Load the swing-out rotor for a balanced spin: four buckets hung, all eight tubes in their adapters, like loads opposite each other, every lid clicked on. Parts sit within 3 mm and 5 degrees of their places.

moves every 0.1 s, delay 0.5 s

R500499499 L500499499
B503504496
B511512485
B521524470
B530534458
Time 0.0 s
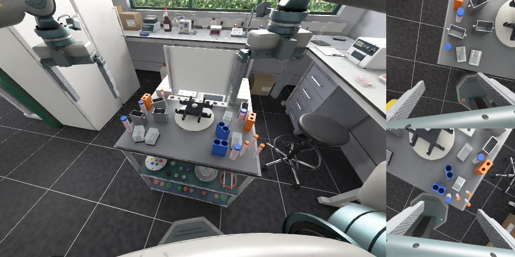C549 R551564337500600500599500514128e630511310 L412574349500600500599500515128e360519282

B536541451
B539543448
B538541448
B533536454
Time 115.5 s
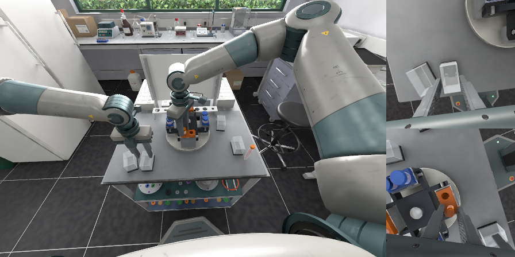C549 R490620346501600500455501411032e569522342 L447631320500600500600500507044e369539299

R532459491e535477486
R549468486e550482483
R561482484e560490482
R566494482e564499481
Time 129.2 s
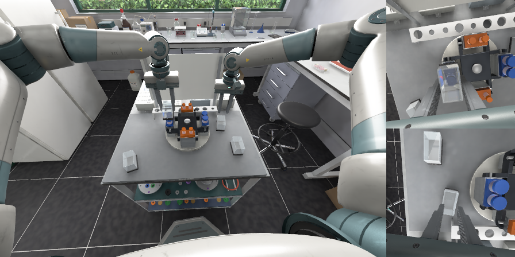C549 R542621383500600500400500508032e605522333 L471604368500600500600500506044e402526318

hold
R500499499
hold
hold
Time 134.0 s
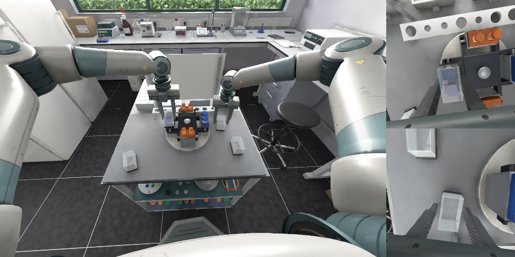C549 R542642383500600500401500511064e604537337 L470618368500600500600500505044e401535320

L499499498
L499497499
L499498499
L499499499
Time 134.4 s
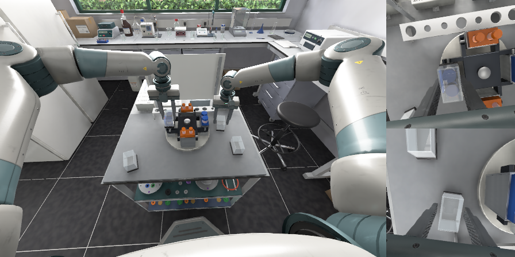C549 R542642384500600500401500511064e604537338 L470618368500600500600500505044e401535321

hold
hold
hold
R499499499500500499460 L499499498500500500519
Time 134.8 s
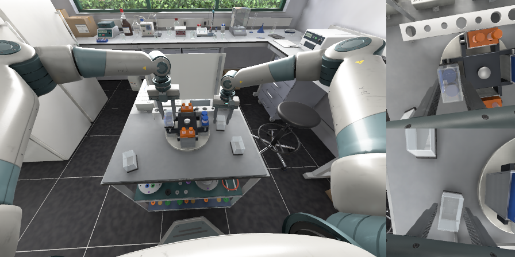C549 R542642383500600500401500511064e604537337 L470618368500600500600500505044e401535320

R499499499500500499460 Le503498501
R499499499500500500460
R500499499500500500490 L500499499
R500498499500500500490
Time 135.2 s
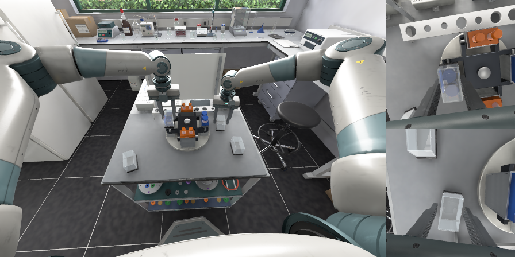C549 R542641383500600500401500511064e604537337 L470618368500600500600500505044e401535320

R500492499500500500490 L500493499
R499484499 L499486499
R499469498 L499472499
R500456498 L497462496
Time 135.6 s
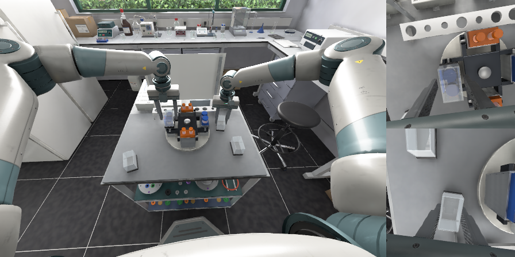C549 R542642383500600500401500511045e604537337 L470618367500600500600500505063e401534320

R500443498e502471492 L489458486500498500500
R499435498 L478462474500496500500
R494431496500498499500 L466478463500493500500
R486432493500496499500 L459494456500492500500e456492473
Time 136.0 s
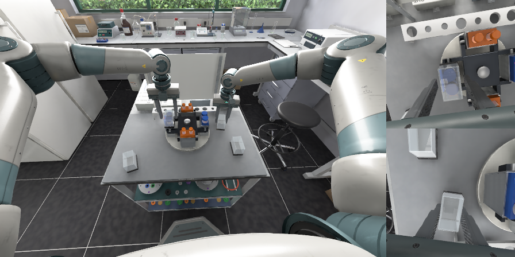C549 R542640383500600500401500511045e604536336 L470616367500600500600500505063e401533319

R474439487500494499500 L456510453500491500500e453500471
R463447481500493500500 L457518452499491500500e454506471
R453459476500493500500 L457522452499491500500e455510470
R449471474500493500500 L458523453499491500500
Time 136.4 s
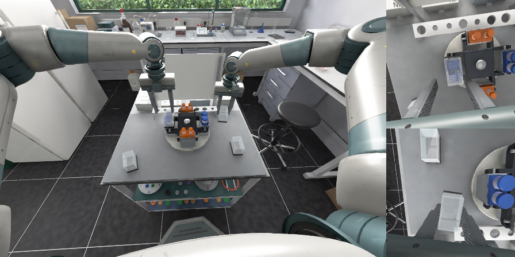C549 R542620383500600500401500511045e606527333 L466603363500600500600500508063e397526316

R452489475499494500500 L458524452499491500500
R461504480500494500500 L459525453499491500500
R474516486 L462527456499492500500
R486520492500497500500 L466529460499492500500
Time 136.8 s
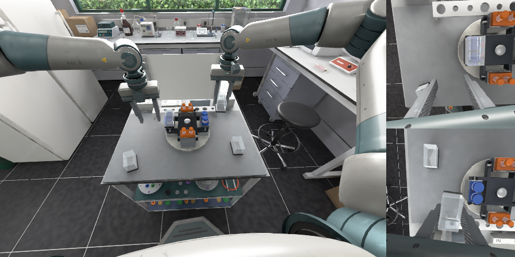C549 R534600379500600501400500504045e603516331 L452605348500600501598500518063e381524306

R494519496 L472529467499493501500e476518475
R499515498e496507504 L479529474500495501500e482516481
R501509498 L486526483500497501500
L492523489500498500500
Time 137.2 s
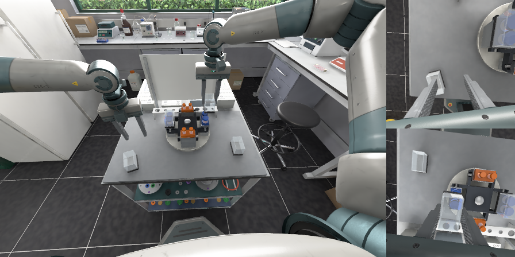C549 R520596372501600500400501498045e594511333 L440613334500600501596499527063e366529294

R501501499 L496518494
L499514497
hold
R501499499 L501503499
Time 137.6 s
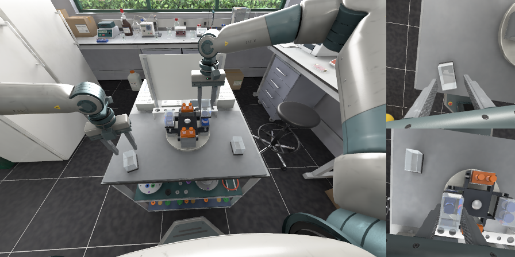C549 R516603370501600500400501495045e591514335 L430623322500600500594500535063e357535284

hold
hold
hold
hold
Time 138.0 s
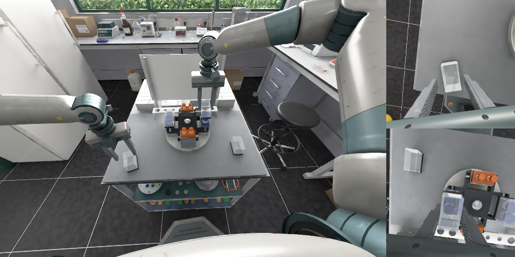C549 R516604370501600500400501495045e590514336 L427630319500600500593500537063e354539282

R502499499 L501499500
L502499500
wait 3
R501499499
hold
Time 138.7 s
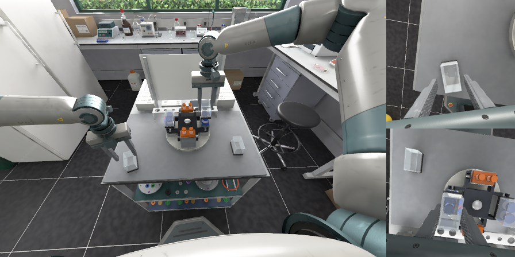C549 R516604370501600500400501495045e590514335 L427631319500600500593500537063e354540282

R501503499501500501500 L501502499
R501510499501500503500 L501508499
R502519498502500505500 L501516499
R503525498503500506500 L501523499
R503525497503500505500 L501525499
R501519498 L501521499500499500500e503510506
R500512500 L500514499
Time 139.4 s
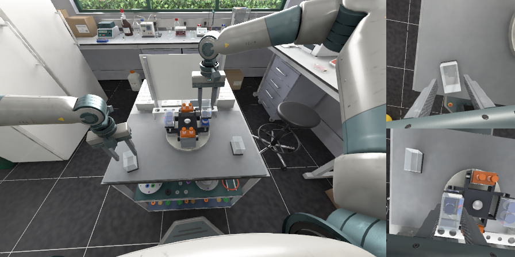C549 R516604370501600500400501495045e591514335 L428631320500600500593500537063e355540283

R499508500
R501505499
R503503497
R504501496
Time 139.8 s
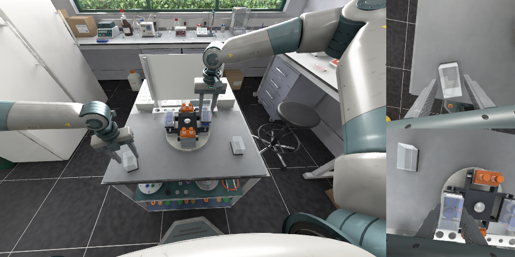C549 R517612370495600503400495495045e595519336 L428638320500600500593500537063e355544284

R503501497
R500501499
R497501502
R496501503
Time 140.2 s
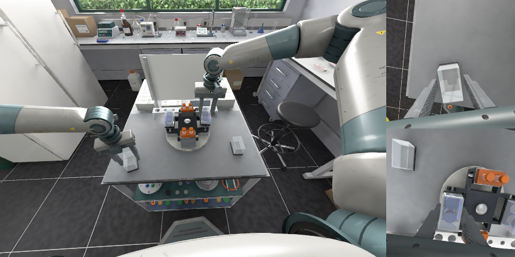C549 R517616370494600504400494495045e596521336 L427642320500600500593500537063e356546285

R496500503499500499500
R498501501499500497500
R499502501498500495500
R499503500498500495500
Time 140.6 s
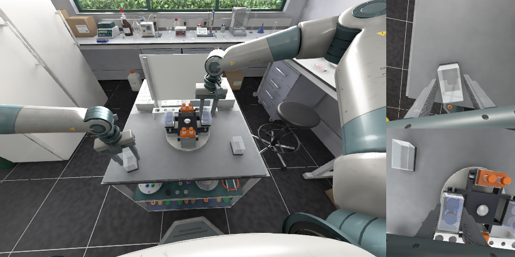C549 R517616370494600504400494495045e596521336 L427642320500600500593500538063e355546285

R500504499
R501503499
hold
hold
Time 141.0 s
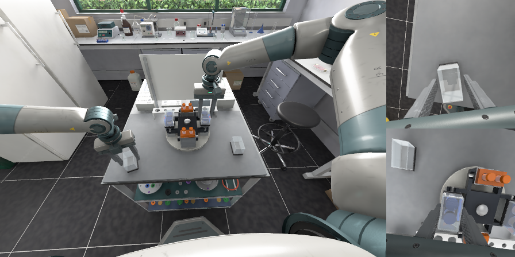C549 R516617370496600502400496495045e593522338 L427642320500600500593500538063e355546285

R501505499
R501509499
R501512499
R501514499
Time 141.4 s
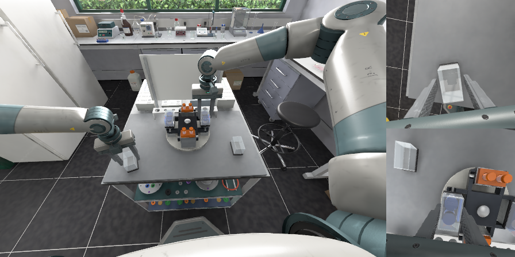C549 R516618371501600500400501495045e590522339 L427642320500600500593500538063e356546285

hold
hold
R500508499
R500503499
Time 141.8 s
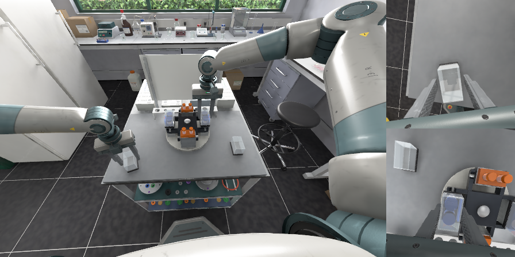C549 R516618371500600500400500495045e590522339 L427642320500600500593500538063e355546285

R501500500e498496499
R501498500e498496499
hold
R501500499
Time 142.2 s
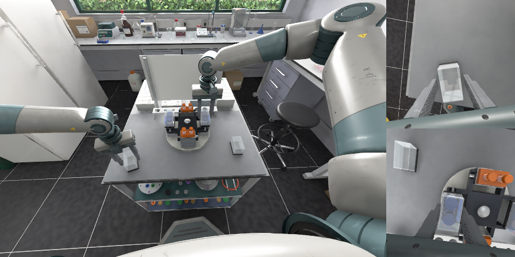C548 R516618371500600500400500495045e590523340 L427642320500600500593500538063e355546286

hold
hold
hold
hold
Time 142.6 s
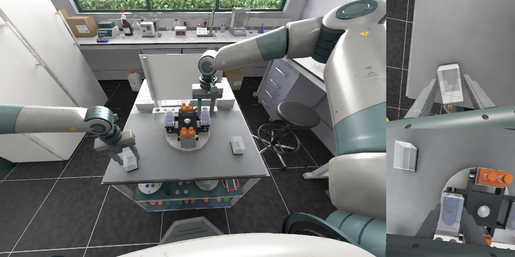C549 R516618371500600500400500495045e590521339 L427642320500600500593500538063e355546285

hold
R501500500500500500519 L501499499500500500460
L501499499500500500460
L501499499500500500460
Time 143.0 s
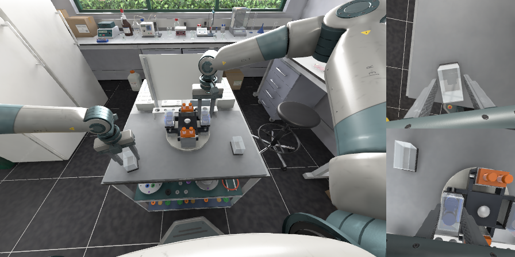C549 R516618371500600500400500495045e590521338 L427642320500600500593500538063e355545285

hold
hold
L501499499500500500460
L500499499500500500490
L501499499500500500490
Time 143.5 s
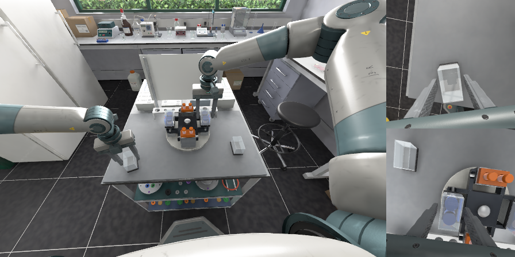C549 R517618371500600500400500495064e590521338 L427642320500600500593500538063e355545285

R500496499 L500496499500500500490
R500490499 L501490499
R501479499 L502478500
R501467498 L504465500500498501500
R508460494 L510455503500493501500
R521459485 L519452505500487500500e514471511
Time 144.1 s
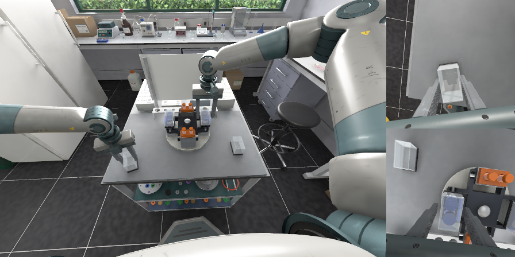C549 R517618371500600500400500495064e590521338 L427642319500600500593500538044e355545285

R535470477500501500500 L529454509500482500500
R546488470 L536458513500478500500
R552506466 L541464514500477500500
R553518465499501500500e550509477 L544469516500476500500
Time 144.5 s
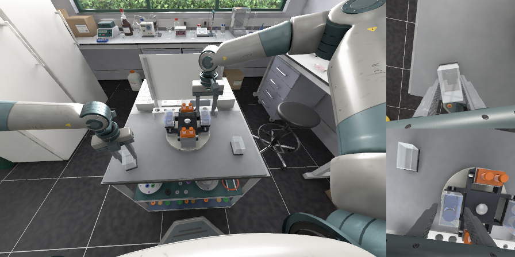C549 R516614371500600500400500495064e591518337 L428638320500600500593500538044e355542284

R551524465 L546473516500476500500
R549527466 L546475517500476500500e542478531
R547530467500501499500 L546476517500477500500e544478529
R542533470500501500500e541530480 L547476517500477499500e543479526
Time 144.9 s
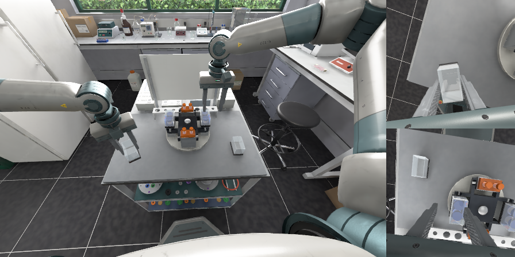C549 R526602365500600501400500495064e602513331 L436621323500600500584500554044e361533289

R535535475e535536485 L547476517501477499500e543481523
R526535481499501500500e526534490 L547476517501476499500e544482521
R518532487 L546477516500476500500e544482519
R510527492 L546477517500476500500
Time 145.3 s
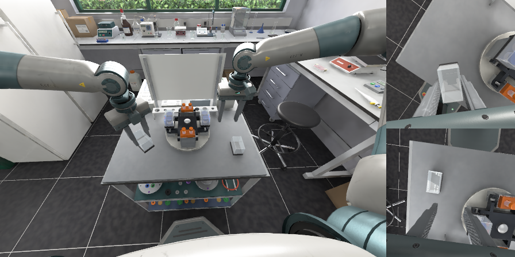C549 R543609353500600500400500496064e619516323 L450611329499600500565501576044e373525299

R504521495 L546480517501477500500
R501516496 L547483517501477499500
R500511498 L545491516501478499500
L541502515501481499500
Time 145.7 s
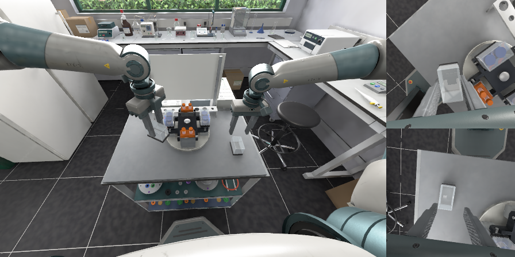C549 R556621345500600500400500497064e631527316 L466603335500600500542501591044e388518308

L532512511501486500500e535504513
R499499499 L520519507501491500500e523508510
L509519503e512509507
L503517500500498499500
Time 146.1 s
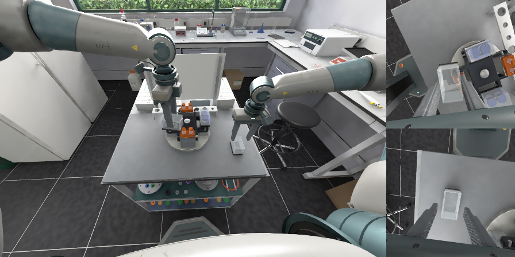C549 R559629343500600499400500498064e633532316 L482596341499600499515501599044e404512314

L500512499
hold
hold
hold
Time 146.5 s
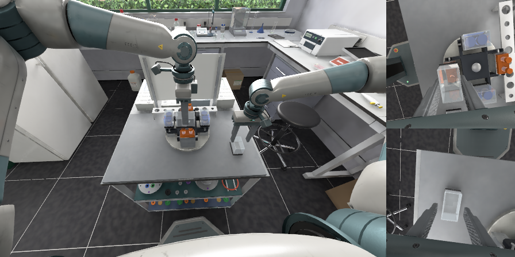C549 R559631343500600500400500498064e633533316 L493598346499600499497501600044e416512318

hold
hold
hold
hold
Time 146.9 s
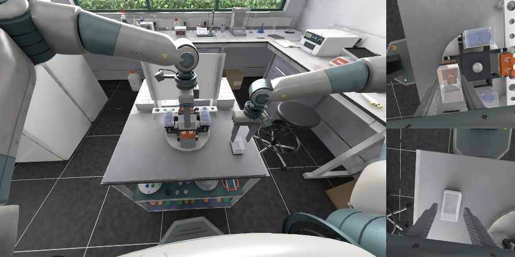C549 R559631343500600500400500498064e633533316 L495604346500600499494501600044e417515320

R498499499 L498499498
R497499499 L497499498
hold
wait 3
R500505498 L499506498502500501500
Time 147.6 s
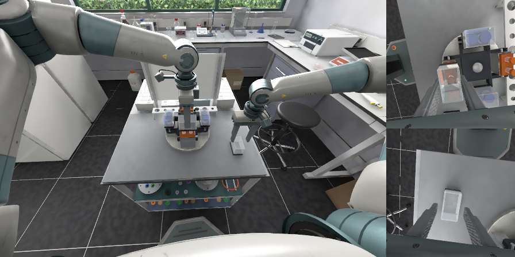C549 R558631343500600500400500498064e633533316 L495604346500600499494501600044e417515320

R500511497e500513503 L499514498503499502500
R500520497e502522504 L500523497505499503500
R500524498501500500500e500524505 L501526497505500503500
R500523499 L501523497504500502500
R499517499 L499516498
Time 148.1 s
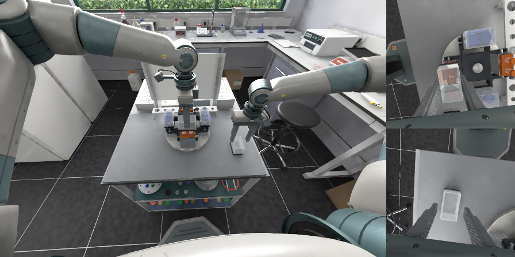C549 R558631343500600500400500498064e633533317 L495604346500600499494501600044e417515319

R499509499 L497509499501500501500
L497505499
L500503498
L503502496
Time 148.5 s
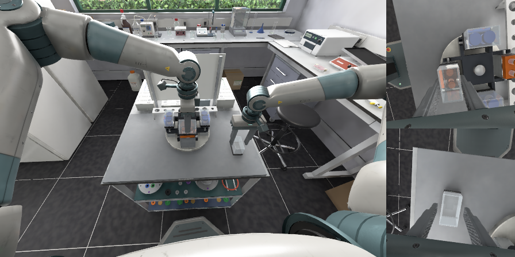C549 R558638343500600500400500498064e633538318 L495612346496600504494495600044e419516321

L503502496
L501501497
L497501501
L494500503500500499500
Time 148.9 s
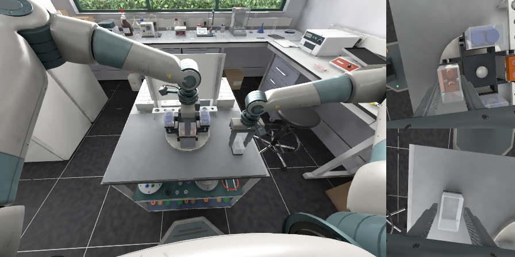C549 R558642343500600500400500498064e633541319 L494615346495600506494494600044e420518321

L494501503499500499500
L496501502498500498500
L497502501496500497500
L498503500495500497500
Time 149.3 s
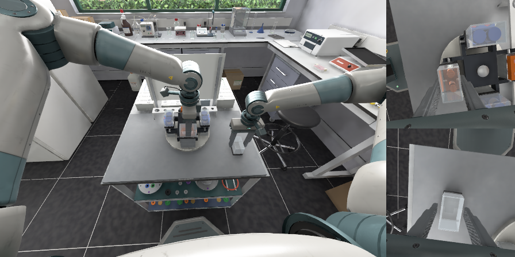C549 R558642343500600500400500498064e633541318 L495616345495600506494494600044e421518322

L498504500
L499503499498500499500
L499502498
hold
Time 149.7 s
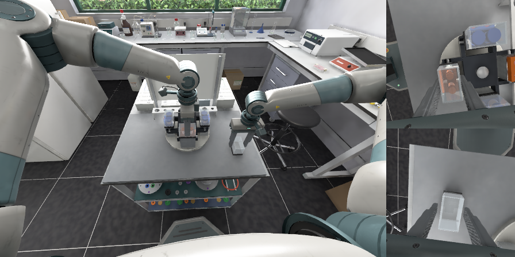C549 R558642343500600500400500498064e633541319 L494617346497600504494496600044e419520322

hold
L499502499
hold
hold
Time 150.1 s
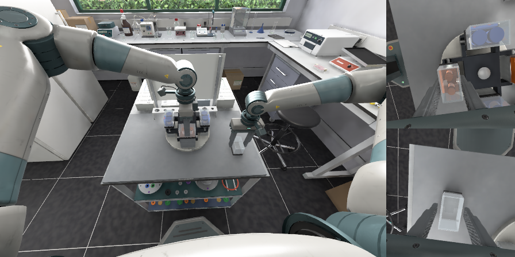C549 R558642343500600500400500498064e633541319 L494618346500600499494501600044e417523322

L499505499
L499508499
L499511499
L499514499
L499514498500500500500
L499512499
L499508499
L499502499
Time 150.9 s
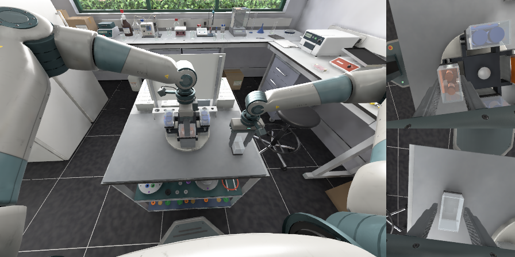C549 R558642343500600500400500498064e633541319 L494618347500600500494500600044e417523323

L499499499
L499497498
L499498498
L499499498
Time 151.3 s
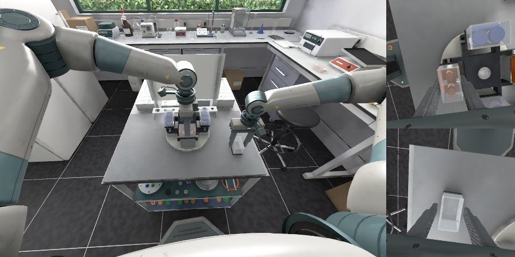C549 R558642343500600500400500498064e633542320 L494618347500600500494500600044e417524324

hold
hold
hold
R499500499500500499460 L499500499500500500515
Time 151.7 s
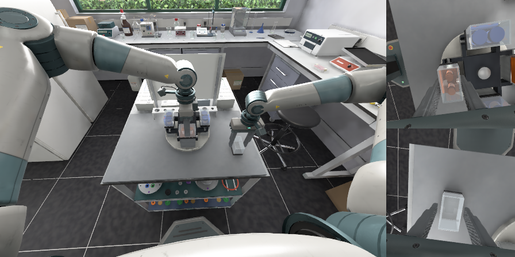C549 R558642343500600500400500498064e633541318 L494618346500600499494501600044e417523322

R499499499500500499460 Le502499500
R499499499500500500460
R499499499500500500490
R499499499500500500490
